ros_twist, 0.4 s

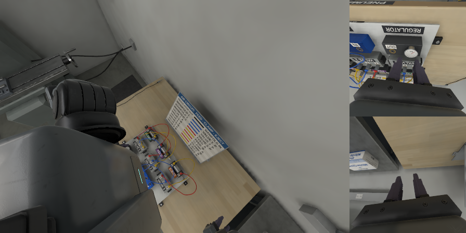R 299 -276 216, 68 1 -73, -18 97 -16, 31. L -77 273 82, 50 5 -86, -9 100 1, 32. Base. Head 68 69. Camera 181 52 964, 14 34 -93, 93 -37 0

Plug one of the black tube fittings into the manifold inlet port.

right_twist: {linear: {x: 0.000, y: 0.000, z: 0.000}, angular: {x: 0.00, y: 0.00, z: 0.00}}
right_gripper: {position: 0.031}
left_twist: {linear: {x: -0.051, y: 0.010, z: 0.114}, angular: {x: -0.11, y: -0.01, z: -0.07}}
left_gripper: {position: 0.032}
cmd_vel: {linear: {x: 0.000, y: 0.000}, angular: {z: 0.000}}
head: {pan: 0.00, tilt: 0.00}
